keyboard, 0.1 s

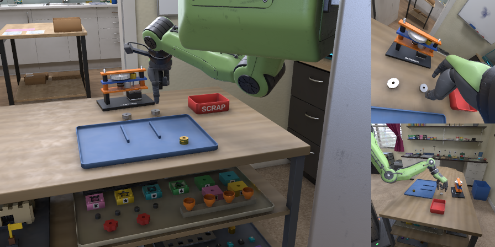R -88 326 1093, 0 100 0, -5 0 100, 28, tips 15 17 125, 15 78 127, 6 43 81, -10 40 66. Base. Camera 1245, 0 36 93, 100 1 0

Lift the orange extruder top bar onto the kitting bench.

> z53 thumb 1 -7 -1 index 1 3 0 middle 0 30 10
